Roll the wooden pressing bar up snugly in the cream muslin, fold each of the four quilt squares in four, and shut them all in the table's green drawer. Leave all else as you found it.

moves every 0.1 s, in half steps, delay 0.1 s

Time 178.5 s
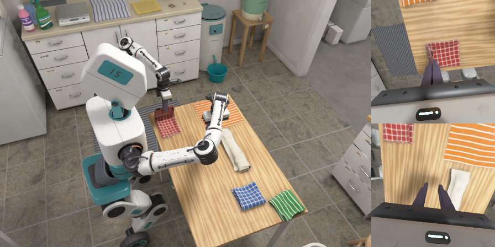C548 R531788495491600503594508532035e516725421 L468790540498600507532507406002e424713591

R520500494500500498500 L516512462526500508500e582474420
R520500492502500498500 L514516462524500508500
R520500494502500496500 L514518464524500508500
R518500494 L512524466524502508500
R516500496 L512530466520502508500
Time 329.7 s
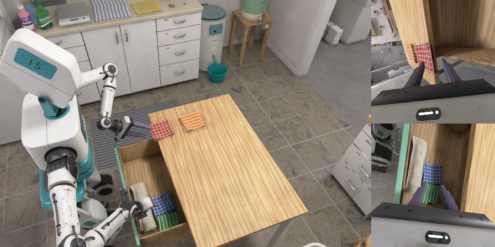C548 R453820407526586545587459529047e407719323 L442808517578557527446582482057e391738568

hold
L506504502
L514506506
L520510508
L522510508500502500497
L522510508
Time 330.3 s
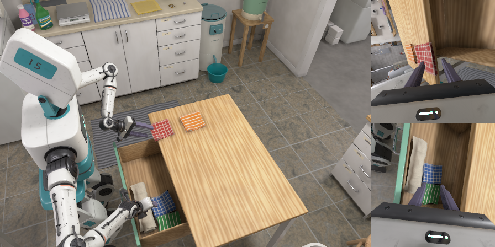C548 R453820407525586545587459529047e407719323 L446810519578557527446582482057e390738568

L520510508
L518510508
L514508506
L508504504
hold
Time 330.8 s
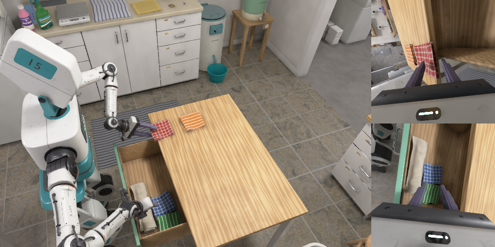C548 R453820407525586545587459529047e407719323 L451812521578557526446582482054e390738568

hold
L500500500500500500489
hold
hold
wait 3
L500500500498500500489
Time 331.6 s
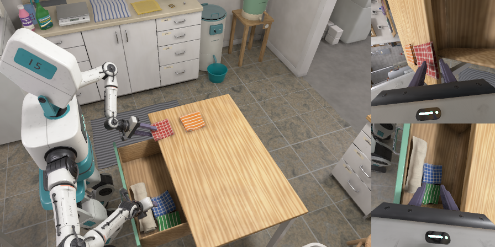C548 R453820407526586545587459529047e407719323 L451812521578557526446582482043e390738568

hold
hold
hold
L500500500502500500489
hold
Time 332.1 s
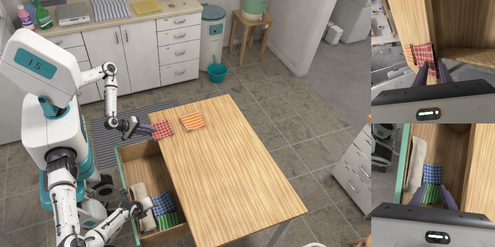C548 R453820407526586545587459529047e407719323 L451812521578557526446582482021e390737568

hold
hold
L500500500500500500490
hold
L500500500500500500497
hold
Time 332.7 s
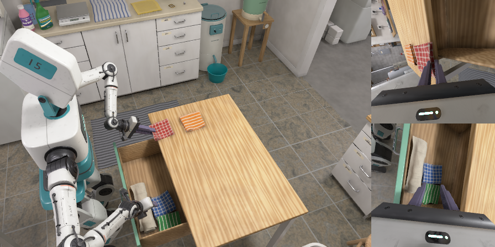C548 R453820407526586545587459529047e407719323 L451812521578557526446582482011e390738568

L500500500500500500495
L500500500500500500495
hold
hold
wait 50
L492488496496500506500e502480502
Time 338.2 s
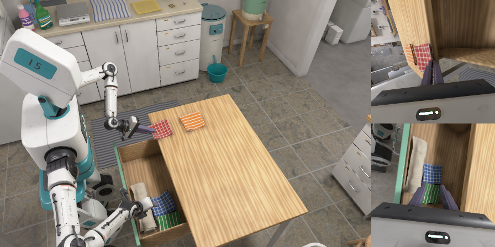C548 R453820407526586545587459529047e407719323 L451812521578557526446582482004e390738568

L486474492494500514500e500464508
R500500500 L484464488494500516500
L480460486494500518500
L476454478494500520500
L474452470494500522500
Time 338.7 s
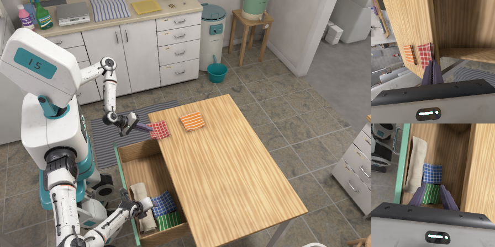C548 R453820407525586545587459529047e407719323 L446804518570568523436573478003e389728571

L474454462494500522500
L472460454492500522500
L472476448494498520500
Re500502500 L472492444496498516500e540490462
L472506440496500514500e544500456
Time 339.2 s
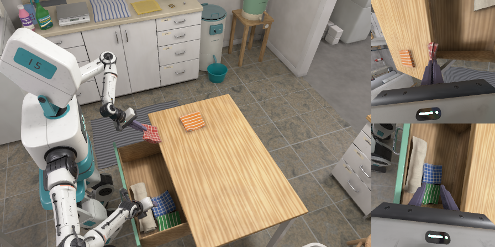C548 R453820407526586545587459529047e407719323 L439794506555581519423558474003e397721564

L474512438496500512500
L484518450
L496522466498500502500
L502540482500500498500
L508558490500500496500
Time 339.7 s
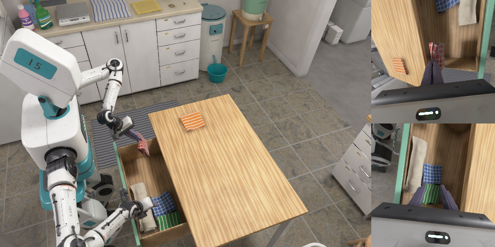C548 R453820407526586545587459529047e407719323 L434798493550585517419552472003e405726554

L510568494502500492500
L512570498504500490500
L516564502504502488500
L522554506504502484500e502532484
L530548512506500480500
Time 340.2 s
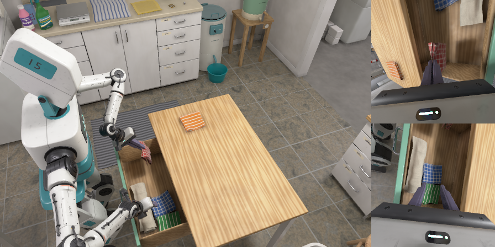C548 R453820407526586545587459529047e407719323 L438816492557580520424560475003e406738549

L538544516508500478500
L542538518508500476500
L544532520506500476500
L544522518506500480500
L540516516506500482500
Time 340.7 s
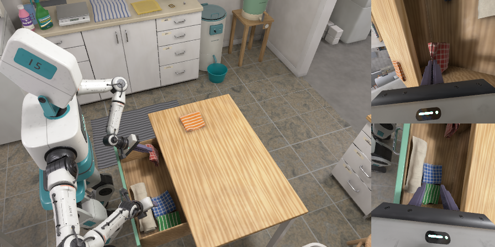C548 R453820407526586545587459529047e407719323 L449827497572565525439576479003e406746545

L538512516506502484500e484530504
L538510516504502484500e476538510
L538508518504500484500e478534508
L536508514504500486500e486526500
L530506512504500490500e490518498
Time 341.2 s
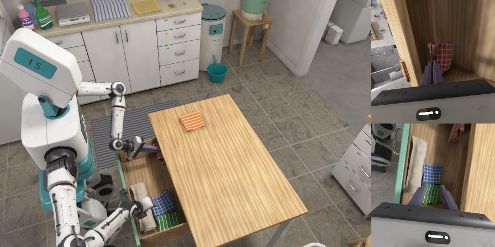C548 R453820407526586545587459529047e407719323 L460830501581552527451586483003e401754545

L522504510504500492500e492514500
L510502506502500494500
hold
hold
L500500500
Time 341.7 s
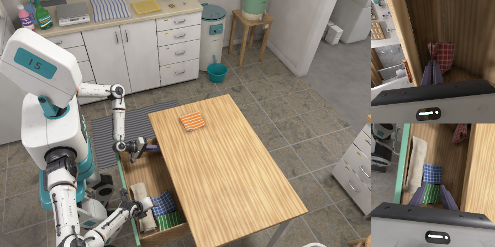C548 R453820407525586545587459529047e407719323 L463831503584547529456589485003e400756545

hold
L500502500500500502500
L498512500498500506500
L496520498496500512500
L492522498494500516500
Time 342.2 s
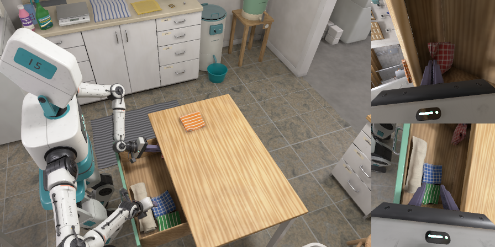C548 R453820407526586545587459529047e407719323 L463832503582549528453587484003e400756546

L488518496494500518500
L476514490494500518500
L466510488494500518500
L462510486492500520500
L462512488492500522500e500488510
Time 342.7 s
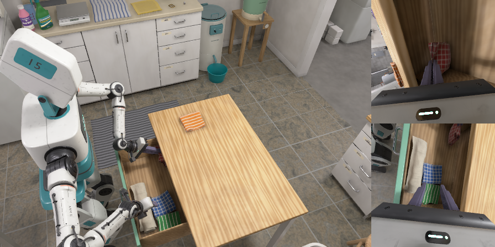C548 R453820407526586545587459529047e407719323 L457836501573564525439577479003e399755549

L462516488492500522500e502488508
L464520486492500524500
L466522488492500526500
L466522488492500526500
L466524490492500524500
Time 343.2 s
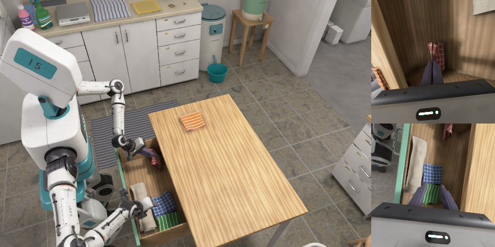C548 R453820407525586545587459529047e407719323 L447841497556580519424559474003e399752551

L470526490490500524500
L470532490492500524500
L472532490492500522500
L476532492492500520500
L478532494494500520500
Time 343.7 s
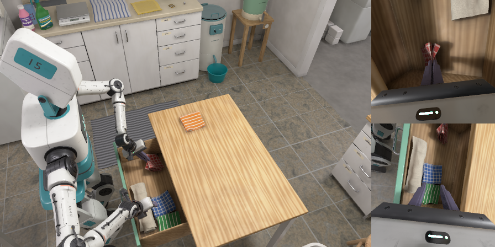C548 R453820407526586545587459529047e407719323 L439849495538592512413540470003e398753551

L482532494494500518500e504502492
L484530494494500516500
L488526496496500514500
L490520496496500510500
L494512498498500506500
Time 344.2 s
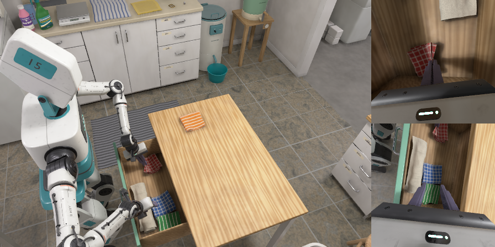C548 R453820407526586545587459529047e407719323 L435857493523597508408525469003e399754550

L498504500
hold
hold
L500502502500500500513
L500506502500500500537
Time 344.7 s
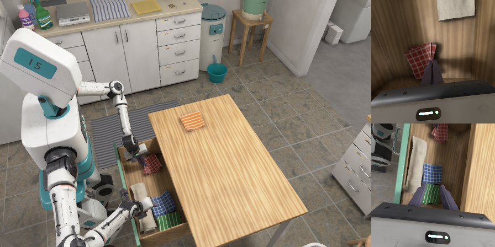C548 R453820407526586545587459529047e407719323 L434858493521597507408523469003e399755549

hold
hold
hold
hold
hold
L496492498
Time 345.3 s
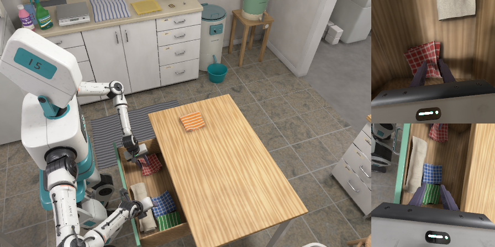C548 R453820407526586545587459529047e407719323 L434859493521597508408523469040e399755549

L494482498500500500503
L494476498
L492474498500500500505
L494468498
L498462500498500500509
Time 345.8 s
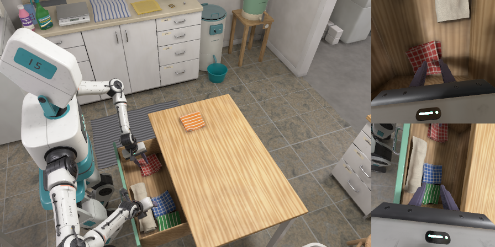C548 R453820407526586545587459529047e407719323 L432852493522597507408523469045e399752552

L504454502
L506446504496498500500e502466520
L508440504494496498500e500460524
L510438506494494498500
L516434510494494496500
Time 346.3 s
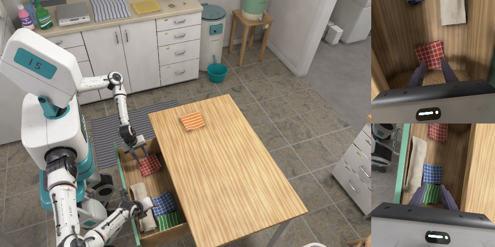C548 R453820407526586545587459529047e407719323 L434837494523597504409523465049e398743558

L522430514494494494500
L524436514494494494500
L522448512494494494500
L514470508
hold
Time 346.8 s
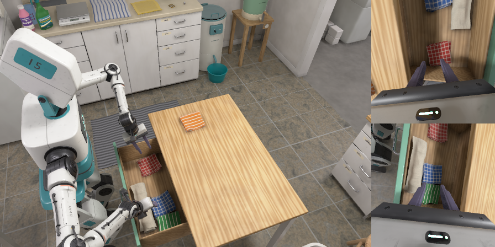C548 R453820407526586545587459529047e407719323 L439823497528596500412525460049e395736564

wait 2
L500500500
hold
L506486504498498500500
L514464510494494498500
L520444516492492494500
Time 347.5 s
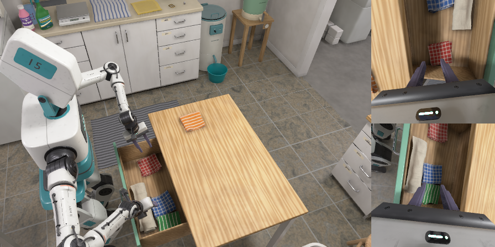C548 R453820407525586545587459529047e407719323 L441819498528596499413525457049e394734566

L524432522490490494500
L530432524488488494500e476462526
L534444526488488496500
L538454530484486496500
L546462534480484496500
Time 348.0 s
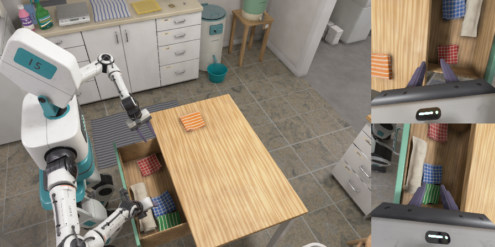C548 R453820407525586545587459529047e407719323 L449803504533594491420523445049e387726573

L554470538476480496500
L562472540472478498500
L566474544470478498500
L570478546470480500500
L572484546476480500500
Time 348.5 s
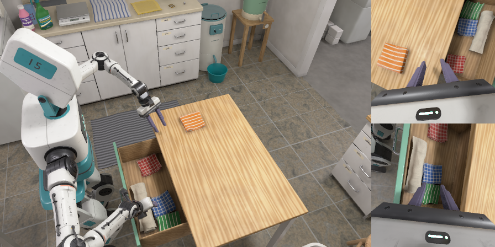C548 R453820407526586545587459529047e407719323 L466795516538589474432508427049e380727577

L572490544482482500500e516504490
L574496546488486500500e526500484
L580500550494486500500
L584508552498488498500
L586512552498490496500
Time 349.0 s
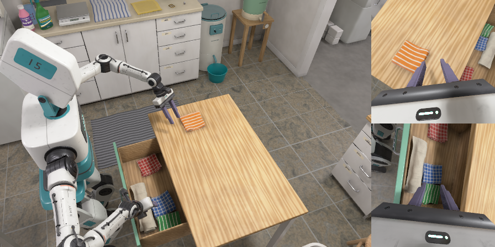C548 R453820407526586545587459529047e407719323 L487794529541586470443499418049e388729572

L582516550500490496500
L572520544502492496500
L556522532502494496500
L536528522
L522536512
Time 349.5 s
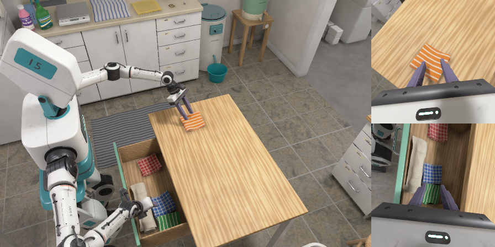C548 R453820407526586545587459529047e407719323 L504800539545585472448499415049e399734560

L514542508
L508542506
L504532502
L502522500
L502514500
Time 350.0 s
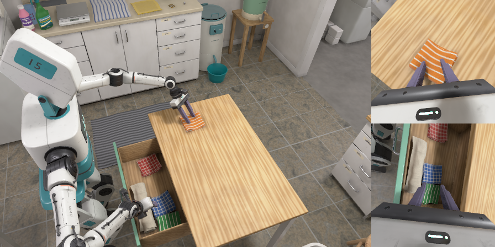C548 R453820407526586545587459529047e407719323 L506809540545585472448500415049e402739555

L500510502
hold
L500502500
hold
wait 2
L492500498
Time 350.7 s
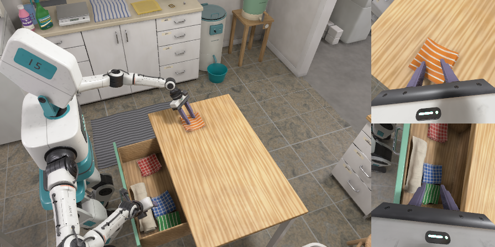C548 R453820407526586545587459529047e407719323 L506810540545585473448500414049e402740555

L484500494e484496522
L478502492e478492528
L474500492
L470500490
L468500488
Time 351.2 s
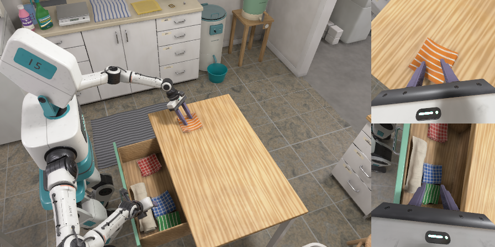C548 R453820407525586545587459529047e407719323 L500810538546585473448500414049e396738562

L464502488
L460502486
L456500484
L452500482
L450502482
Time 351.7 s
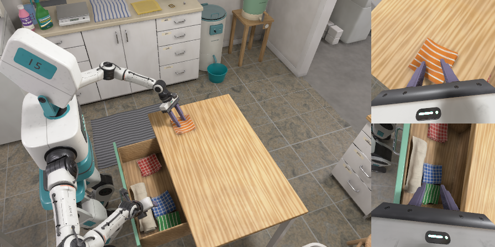C548 R453820407525586545587459529047e407719323 L489810534546585473448501414049e387737571

L448502482e468490526
L448500482e464488526
L448500482e468490522
L450502482
L450500482
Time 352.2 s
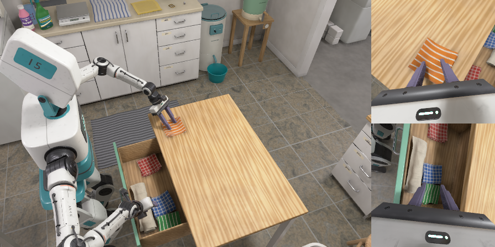C548 R453820407526586545587459529047e407719323 L475810529546585473448501414049e378735577

L452502482
L456502484
L460502486
L462502486
L468502488
